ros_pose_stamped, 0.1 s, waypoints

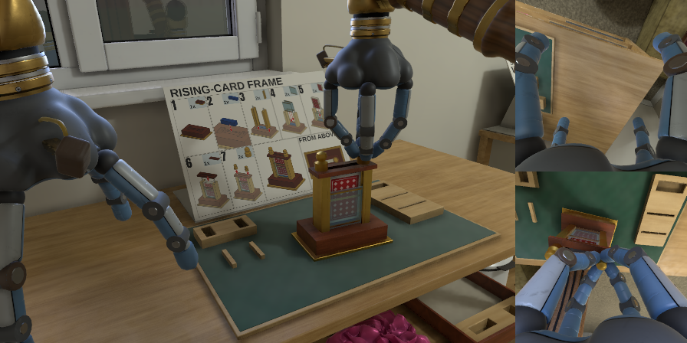R 602 -317 925, 0 0 -100, -71 -71 0, 9, tips 0 -14 178, 15 -4 178, 5 14 178, -13 4 177. L 546 143 906, 1 -10 -100, -83 56 -7, 195, tips 0 110 179, 110 0 179, 0 -110 179, -110 0 179. Base. Camera 154 155 1127, 81 -47 -35, -52 -85 -5
right_pose: {position: {x: 0.6020, y: -0.3166, z: 0.9254}, orientation: {x: -0.924, y: 0.383, z: 0.000, w: 0.001}}
right_gripper: {position: 0.0091}
right_thumb: {thumb_x: 0.0000, thumb_y: -0.0145, thumb_z: 0.1781}
right_index: {index_x: 0.0154, index_y: -0.0043, index_z: 0.1780}
right_middle: {middle_x: 0.0054, middle_y: 0.0142, middle_z: 0.1780}
right_ring: {ring_x: -0.0132, ring_y: 0.0037, ring_z: 0.1772}
left_pose: {position: {x: 0.5464, y: 0.1434, z: 0.9063}, orientation: {x: 0.469, y: -0.882, z: 0.047, w: 0.017}}
left_gripper: {position: 0.1954}
left_thumb: {thumb_x: 0.0000, thumb_y: 0.1098, thumb_z: 0.1788}
left_index: {index_x: 0.1098, index_y: 0.0000, index_z: 0.1788}
left_middle: {middle_x: 0.0000, middle_y: -0.1098, middle_z: 0.1788}
left_ring: {ring_x: -0.1098, ring_y: 0.0000, ring_z: 0.1788}
base: {forward: 0.0000, left: 0.0000, turn_left: 0.000}

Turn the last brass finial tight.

right_pose: {position: {x: 0.6019, y: -0.3167, z: 0.9259}, orientation: {x: -0.883, y: 0.469, z: 0.000, w: 0.000}}
right_gripper: {position: 0.0003}
right_thumb: {thumb_x: 0.0010, thumb_y: 0.0036, thumb_z: 0.1661}
right_index: {index_x: -0.0126, index_y: 0.0068, index_z: 0.1590}
right_middle: {middle_x: -0.0057, middle_y: -0.0118, middle_z: 0.1600}
right_ring: {ring_x: 0.0107, ring_y: -0.0084, ring_z: 0.1602}
left_pose: {position: {x: 0.5463, y: 0.1435, z: 0.9063}, orientation: {x: 0.463, y: -0.885, z: 0.047, w: 0.016}}
